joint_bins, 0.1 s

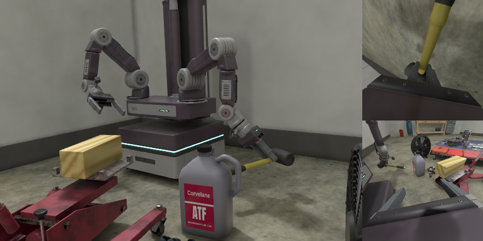R joints 17 33 136 82 67 0, 372 -34 360, 23 88 -41, 97 -16 20, 110. L joints 68 58 126 44 -44 51, 90 604 161, -28 60 -75, -39 -78 -48, 22. Torso joints 19. Camera 1341 1178 560, -76 -63 -17, -63 77 -5

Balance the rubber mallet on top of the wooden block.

128 128 128 128 128 128 255 126 114 138 118 132 123 0 128
